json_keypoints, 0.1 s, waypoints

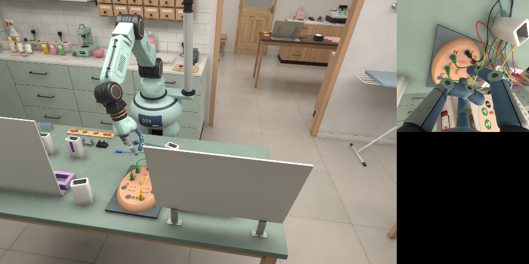R 561 93 143, 6 33 -94, 16 93 33, 25, tips 0 28 103, 15 9 146, -15 8 146. Base. Camera 1332 417 755, -84 -8 -54, -12 99 4
{"arm": {"points": [554.1, 53.6, 256.0, 557.9, 71.8, 135.3, 565.1, 114.0, 150.5], "thumb": [0.0, 28.0, 102.6], "index": [14.8, 8.5, 146.3], "middle": [-14.8, 8.4, 146.3]}, "base": [0.0, 0.0, 0.000]}

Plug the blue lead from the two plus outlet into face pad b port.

{"arm": {"points": [524.9, 66.7, 259.0, 525.7, 67.3, 136.8, 532.9, 111.6, 145.7], "index": [16.4, 8.6, 145.3], "middle": [-15.0, 8.8, 145.6]}, "base": [0.1, -0.2, 0.000]}
